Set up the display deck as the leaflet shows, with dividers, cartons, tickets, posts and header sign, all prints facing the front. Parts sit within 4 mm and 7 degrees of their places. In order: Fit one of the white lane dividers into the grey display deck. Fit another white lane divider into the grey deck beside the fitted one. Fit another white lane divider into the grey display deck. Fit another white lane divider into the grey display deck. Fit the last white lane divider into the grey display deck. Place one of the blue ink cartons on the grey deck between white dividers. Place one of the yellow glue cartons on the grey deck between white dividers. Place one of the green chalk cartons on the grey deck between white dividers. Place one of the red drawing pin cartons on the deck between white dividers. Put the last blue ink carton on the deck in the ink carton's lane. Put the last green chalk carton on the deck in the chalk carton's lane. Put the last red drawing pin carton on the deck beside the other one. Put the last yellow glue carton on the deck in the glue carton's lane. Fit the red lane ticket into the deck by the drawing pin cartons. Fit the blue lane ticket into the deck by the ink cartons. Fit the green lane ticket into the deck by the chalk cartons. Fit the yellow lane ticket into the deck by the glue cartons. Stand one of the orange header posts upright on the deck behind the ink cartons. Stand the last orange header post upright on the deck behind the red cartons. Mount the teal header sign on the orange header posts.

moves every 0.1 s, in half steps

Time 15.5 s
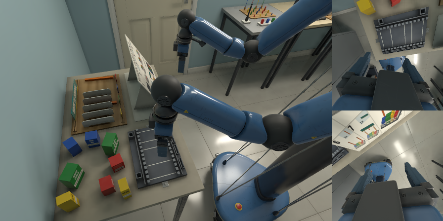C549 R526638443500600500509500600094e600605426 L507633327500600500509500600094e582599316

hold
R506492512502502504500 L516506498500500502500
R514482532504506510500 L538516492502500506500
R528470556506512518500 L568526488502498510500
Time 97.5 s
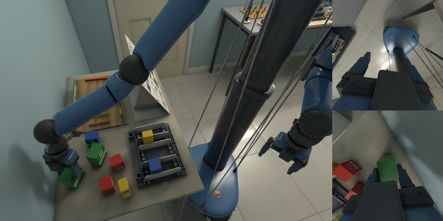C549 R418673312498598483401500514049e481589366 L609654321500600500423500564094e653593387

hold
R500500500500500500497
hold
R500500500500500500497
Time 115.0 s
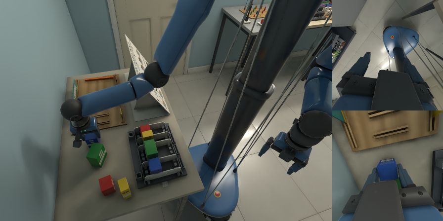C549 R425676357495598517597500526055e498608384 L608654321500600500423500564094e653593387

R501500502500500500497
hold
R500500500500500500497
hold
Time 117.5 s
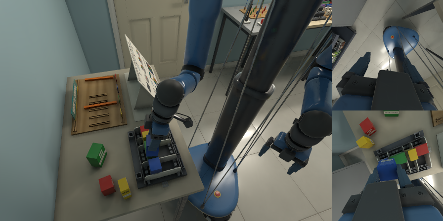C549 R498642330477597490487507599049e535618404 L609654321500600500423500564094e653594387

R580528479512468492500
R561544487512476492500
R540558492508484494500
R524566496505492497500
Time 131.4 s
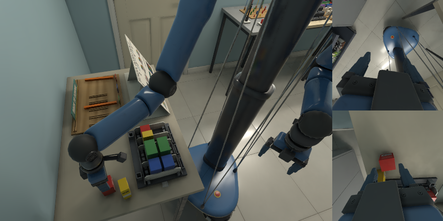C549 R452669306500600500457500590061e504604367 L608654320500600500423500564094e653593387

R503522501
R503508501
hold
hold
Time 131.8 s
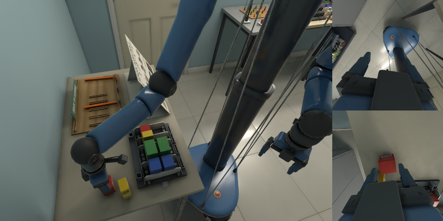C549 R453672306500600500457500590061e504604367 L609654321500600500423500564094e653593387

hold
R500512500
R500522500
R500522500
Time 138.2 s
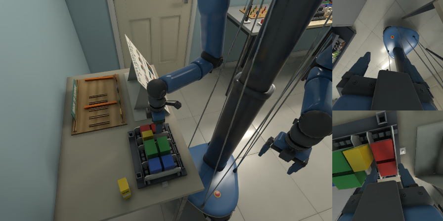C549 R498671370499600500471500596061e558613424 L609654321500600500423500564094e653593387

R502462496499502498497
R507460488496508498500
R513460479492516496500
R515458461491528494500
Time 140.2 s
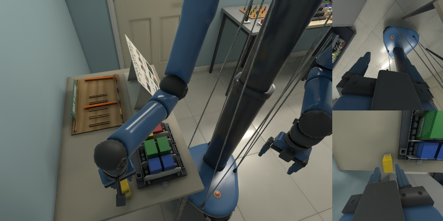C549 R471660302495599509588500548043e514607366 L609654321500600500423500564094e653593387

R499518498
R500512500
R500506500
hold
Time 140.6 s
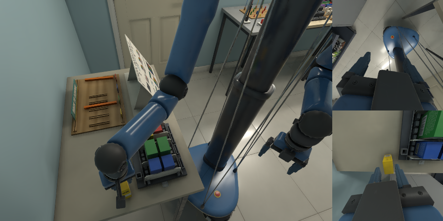C549 R471662302495599509588500548040e513607366 L608654321500600500423500564094e653593387

hold
hold
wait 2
R501508502500506500500
R504516502502512499500
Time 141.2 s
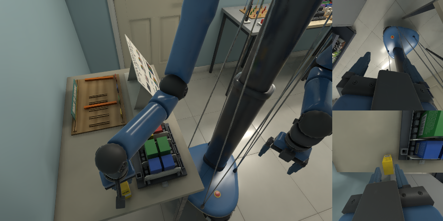C549 R471664302495599509589500545040e513607366 L608654321500600500423500564094e653593387

R504520502
R500520500500502500497
R500514500
R500506500
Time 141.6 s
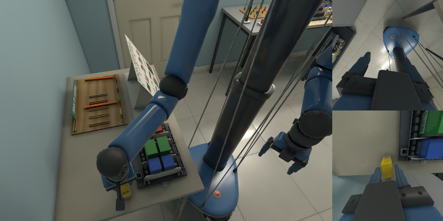C549 R471667302496599510590500543039e513606366 L608654321500600500423500564094e653593387

hold
R500500500500500500497
hold
R500498500500500500497
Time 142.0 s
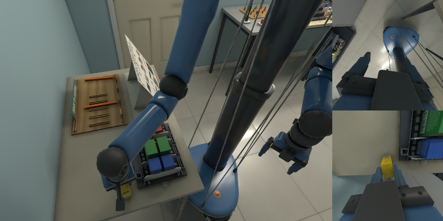C549 R471667302496599510590500543031e513606366 L609654321500600500423500564094e653593387

hold
R501500502500500500497
hold
R500500500500500500497
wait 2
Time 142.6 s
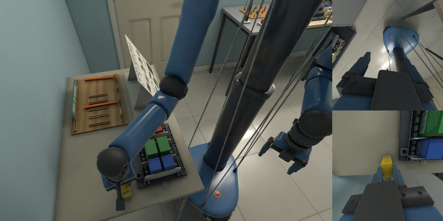C549 R471667302496599510590500543029e513606366 L609654321500600500423500564094e653593387

R499492503
R501482504497500499500
R500480507496500501500
R502480513494500502500
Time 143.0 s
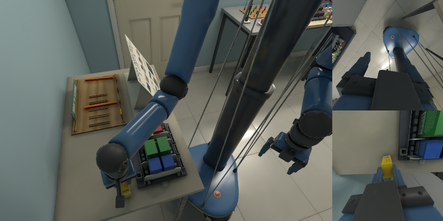C549 R471664303496600508590500543029e514607367 L608654321500600500423500564094e653593387

R503476525491500504500
R503472539488500508500
R500466563489498515500
R498458582491490518500
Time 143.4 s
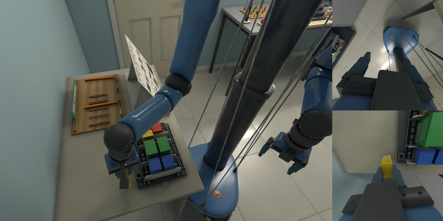C549 R471658312489599500590510543029e520613379 L608654320500600500423500564094e653594387

R496458590497466514500
R495460588505440507500
R493464582507428503500
R495468578507424503500
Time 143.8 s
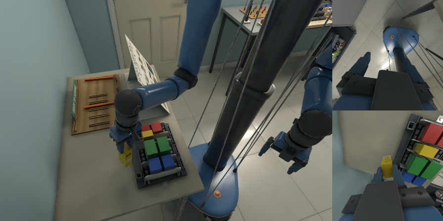C549 R470649331483598494566516574029e527617394 L609654321500600500423500564094e653594387

R500468585510428510500
R505468593511432519500
R514472595517436525500
R524478592524438527500
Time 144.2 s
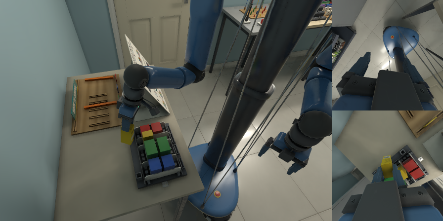C549 R471642351475596491517513598029e538618407 L608654321500600500423500564094e653594387

R543486580529438514500
R559494569530444499500
R576504557521464485500
R588510547511488478500
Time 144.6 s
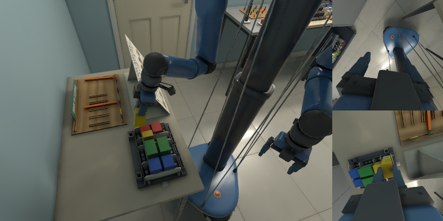C549 R484641367475597499478495597029e551615419 L609654321500600500423500564094e653594387

R579512531503502479500
R564512512498508482500
R548512492497506485500
R532512473498500489500
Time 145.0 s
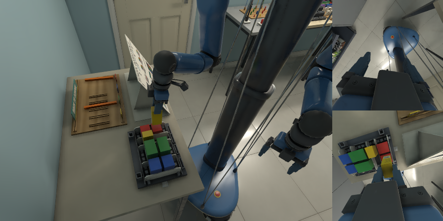C549 R499643371488599500480498598029e555613427 L609654321500600500423500564094e653594387

R518514456498494494500
R507514447499490498500
R503512454497490499500
R500510471498492501500
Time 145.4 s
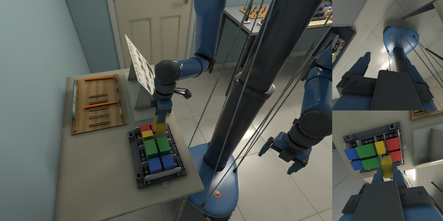C549 R501646361491600498473500596029e549615425 L608654321500600500423500564094e653593387

R500512483498494501500
R500514490
R499516496
R499518498
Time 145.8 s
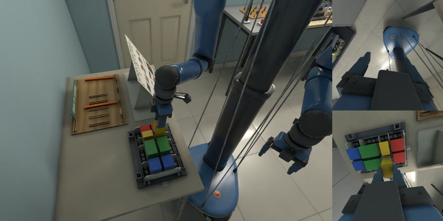C549 R501649358490599497471500596029e548615424 L609654321500600500423500564094e653593387

R499512498
R500504500
hold
hold
hold
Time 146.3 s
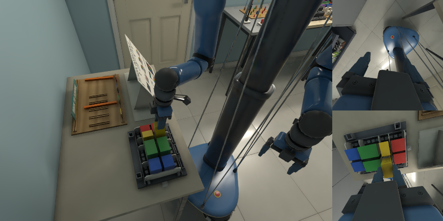C549 R501651358490599497471500596029e549615425 L609654321500600500423500564094e653593387

R500500500
R500502500
R500508500
R501514502501498502500
R501522502
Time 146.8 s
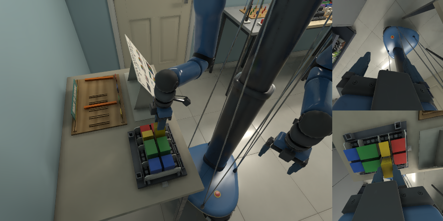C549 R501653358490599497470500596029e549615425 L608654321500600500423500564094e653593387

R500530500
R500536500
R500538500
R500532500498500501500
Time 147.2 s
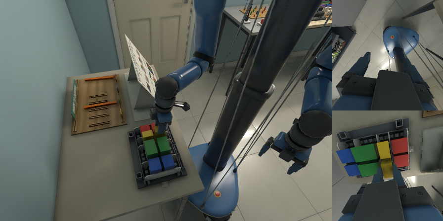C549 R501661358490599497470499595029e550614427 L609654321500600500423500564094e653593387

R500524500498500501512
R500514500
hold
hold
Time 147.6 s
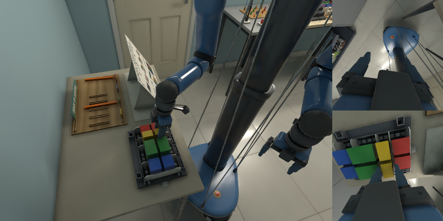C549 R501664358489599497470500595041e550614427 L609654321500600500423500564094e653593387

hold
hold
R500490500
R501482502
R500478500
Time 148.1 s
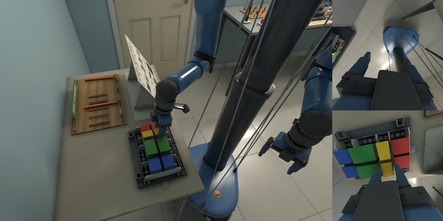C549 R501662358489599496470500595041e550614427 L608654321500600500423500564094e653593387

R498480501
R492482503
R487484506501498502497
R480486509501494502500
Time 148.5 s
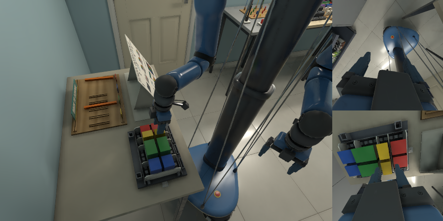C549 R500658359489599497469500595041e550614426 L609654321500600500423500564094e653593387

R467484513502490503500
R446478524503484505497
R425474539505478507500
R411472551505472507497
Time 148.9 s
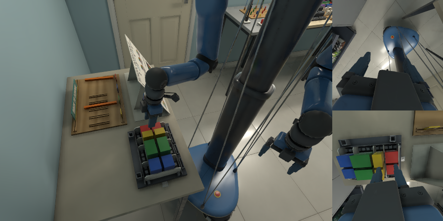C549 R488654365486599497458497591035e552615420 L609654321500600500423500564094e653593387

R406472557506468508500
R406474564507466507497
R410476571511464505500
R416478579512464504500
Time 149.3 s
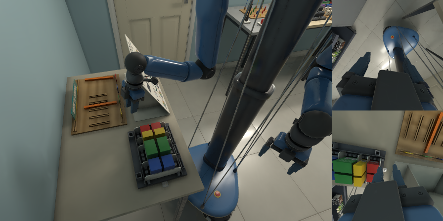C549 R468648378483598498436491577029e547617409 L609654321500600500423500564094e653593387

R421482586511462502500
R428486593513460501500
R434490598513458498500
R440496604513458494500
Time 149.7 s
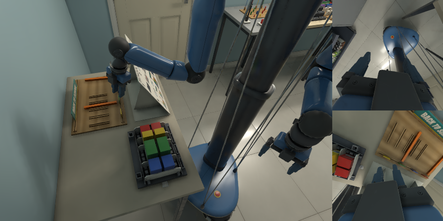C549 R452645399483599500416485553029e535618404 L609654321500600500423500564094e653593387

R446502605513460494500
R451506606509460492500
R456512610507460488500
R461518609504460488500
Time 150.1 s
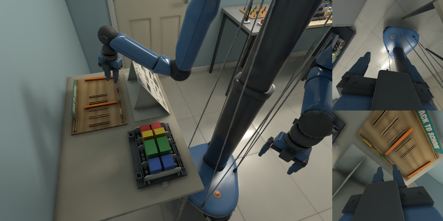C549 R440646422490599502403490524029e520617407 L608654321500600500423500564094e653593387

R465524609500462486500
R468530606499464484500
R472536604495466482500
R476542599490470482500
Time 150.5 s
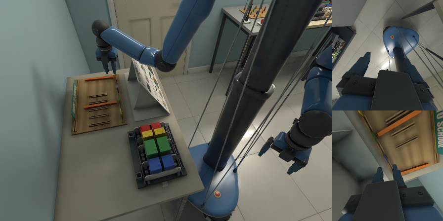C549 R433653446502600498400502496029e504611417 L609654321500600500423500564094e653593387

R480546591489472483500
R485550581490476485500
R487550569490482485500
R490550553490486490500
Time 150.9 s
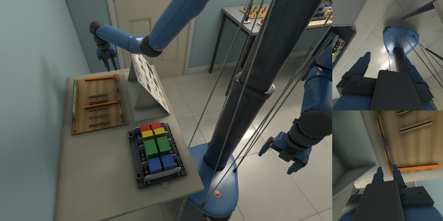C549 R430664464516598490403513478029e490601430 L608654321500600500423500564094e653593387

R493550536493490493500
R498544518
R499534506500498500500
R500520500
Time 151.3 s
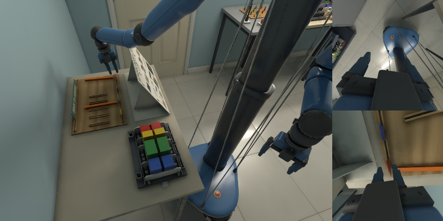C549 R429673470520597487405516472029e483594437 L608654321500600500423500564094e653593387

R499506498
hold
R500500500
hold
hold
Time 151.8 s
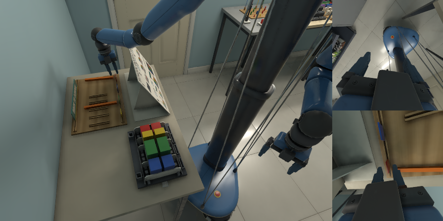C549 R429674470520597488405516472029e482593437 L609654321500600500423500564094e653593387

R500500500
hold
R500502500
R498510501
R499520503
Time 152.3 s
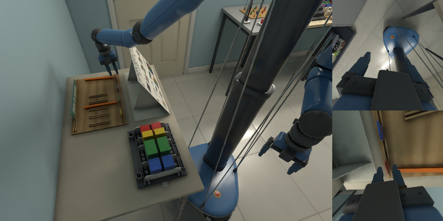C549 R428676470520597488405516472029e482593437 L609654321500600500423500564094e653593387

R501526502
R499526503500498500471
R500516500
R500506500500500500500
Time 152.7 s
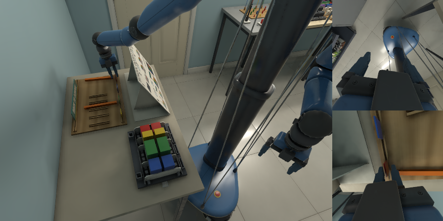C549 R429681470520597488405516472015e478588439 L608654321500600500423500564094e653593387

hold
hold
hold
hold
hold
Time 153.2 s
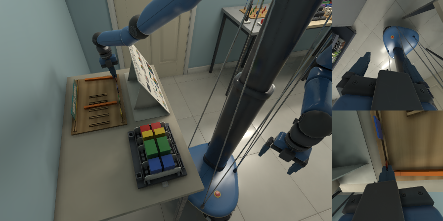C549 R429681470520597488405516472003e478588440 L609654321500600500423500564094e653593387

R498482501
R499464498
R498452487501500502500
R495442475502500503500
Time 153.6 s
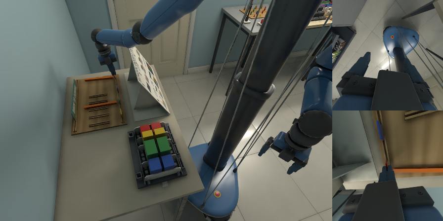C549 R428674469519597488405515472003e482594436 L608654321500600500423500564094e653593387

R493436454505500507500
R492434435507498510500
R491434419506496513500
R492438406507496514500
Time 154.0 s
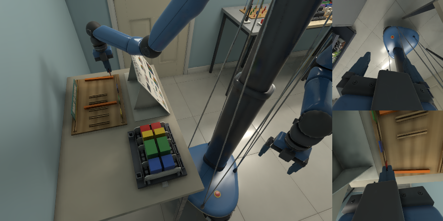C549 R426659456511599493405509471003e492604425 L609654321500600500423500564094e653593387

R498444397507496517500
R504450393507494517500
R513456392504494517500
R519462390501492516500
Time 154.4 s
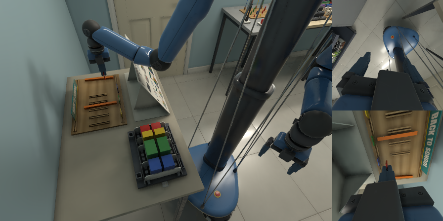C549 R427648433498600499405498468003e502611413 L608654321500600500423500564094e653593387

R528468389500490517500
R538474389500488517500
R546478391499486516500
R555484392497486514500
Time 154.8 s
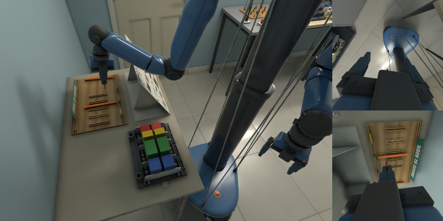C549 R435642409485599499410486459003e517616405 L608654321500600500423500564094e653594387

R563490397497486514500
R568492400495486513500
R574496406495486511500
R581500409494486509500
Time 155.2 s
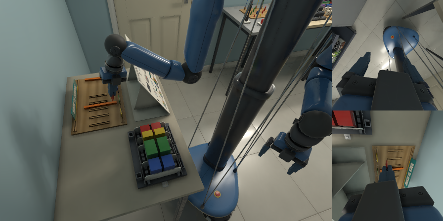C549 R450640387476597495416476451003e535618404 L609654321500600500423500564094e653594387

R588504416493488505500
R597506426493490500500
R606510439493492493500
R614516454491496487500
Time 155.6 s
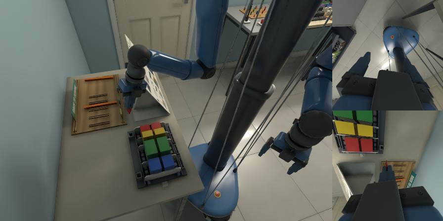C549 R472641371476596489420474446003e550616412 L609654321500600500423500564094e653594387

R620520474493500478500
R622520491492504471500
R614520504493506468500
R603520512496508469500
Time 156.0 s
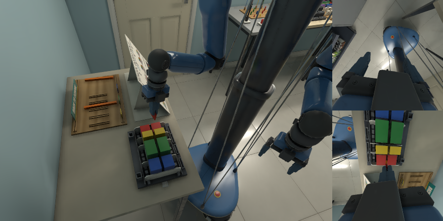C549 R498645368493598484415486449003e561612425 L609654321500600500423500564094e653594387

R579516514497506475500
R553510510499504481500
R526506506
hold
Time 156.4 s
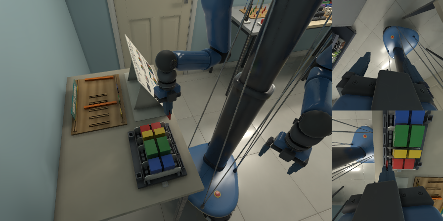C549 R510647371506598483412497452003e566609430 L609654321500600500423500564094e653594387

R500500500
hold
B499501499
B497506489
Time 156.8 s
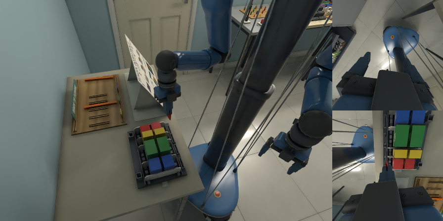C549 R510647371507598483412498452003e567609430 L608654321500600500423500564094e653593387

B493515472
B490523455
R508496497500500500500 B488528447
B488527448
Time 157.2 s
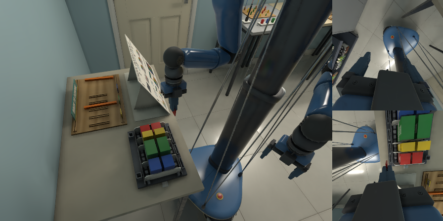C549 R518648378505598482407498463003e581609429 L609654316500600500432500573094e662593376

B490522459
R497502500 B494513475
hold
hold
